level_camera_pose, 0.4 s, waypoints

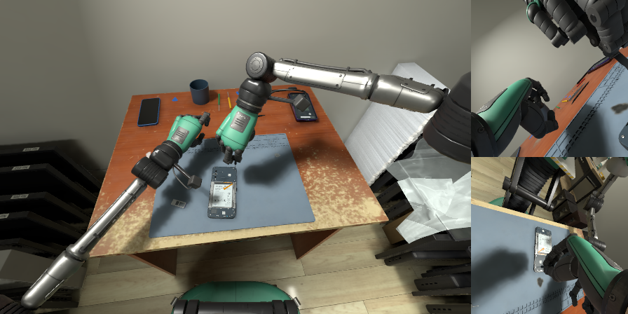R 7 415 315, -6 99 12, -49 8 -87, 0, tips 12 38 124, 21 48 122, 4 55 123, -9 33 67, -19 34 62. L -94 433 435, 26 63 73, -38 76 -52, 10, tips 17 -29 107, 18 -65 108, 6 -43 74, -10 -40 66, -21 -40 60. Base. Head 0 44. Camera 1258, 0 80 60, 100 0 0
R502604329494599512451508413000t500500500i500500500m500500500r500500500l500500500 L476608359526563573462576448010t500500500i500500500m500500500r500500500l500500500 B500500500 E500500

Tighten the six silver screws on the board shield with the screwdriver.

R502604329494599513448508415000t499508497i500499500m501493497l501500500 Li500501500r500500499l499500499
